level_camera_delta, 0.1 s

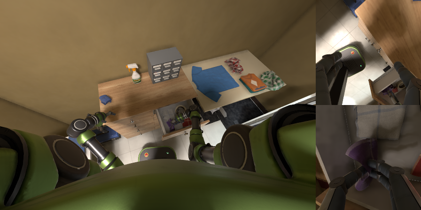R 145 932 291, -37 92 -12, 87 39 29, 0, tips 0 -8 145, 12 6 146, -12 6 145. L -343 716 231, 8 98 16, 42 -18 89, 110, tips 0 64 146, 12 -63 147, -12 -63 146. Base. Camera 1014, 0 89 46, 100 0 0

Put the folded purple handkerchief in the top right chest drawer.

R517519505499500502500t500521488i500483492m500486494 L500500500t500500500i500500500m500500500 B500500500
